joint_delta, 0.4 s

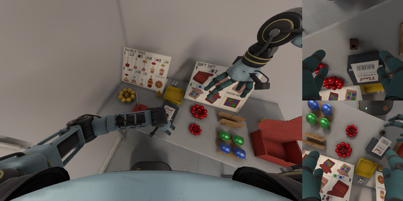R joints -11 127 18 118 -56 77 124, 394 -302 388, 0 0 -100, 0 100 0, 112, tips 19 -66 131, 19 66 131, -19 66 131, -19 -66 131. L joints 44 13 -81 106 34 -85 -47, 358 -78 120, 23 -21 -95, 68 73 0, 94, tips 19 55 131, 19 -56 131, -19 -56 131, -19 55 131. Torso joints 770. Base. Head 0 54. Camera 126 -2 700, 58 0 -81, 0 -100 0

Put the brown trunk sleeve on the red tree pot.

R499501500499500500499500 L446510438518424526551469t500482500i500517500m500517500r500483500 B500500500
